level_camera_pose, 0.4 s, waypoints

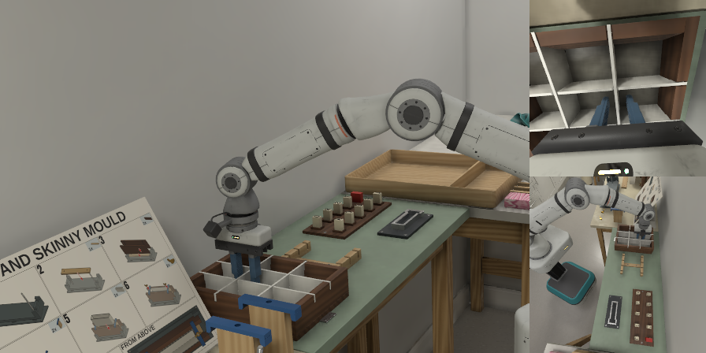R -86 621 1404, 0 100 0, -84 0 54, 30. Camera 662, -2 27 96, 100 8 0
R478655601500600500416500554030

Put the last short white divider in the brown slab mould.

R483634602
